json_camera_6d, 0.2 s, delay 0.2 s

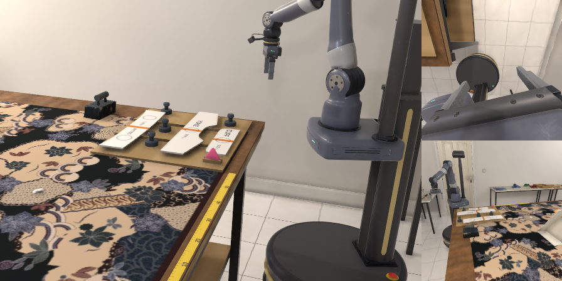R 246 -286 2132, -4 94 34, -5 -35 94, 110. Base. Camera 614, 4 -94 -35
{"arm": {"position": [0.246, -0.286, 2.132], "rotation": [-0.998, -0.025, -0.059, -0.047, -0.345, 0.937], "gripper": 0.110}, "base": [0.000, 0.000, 0.000]}

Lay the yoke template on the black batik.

{"arm": {"position": [0.246, -0.286, 2.131], "rotation": [-0.998, -0.024, -0.058, -0.047, -0.347, 0.937], "gripper": 0.110}, "base": [0.029, 0.056, -0.002]}
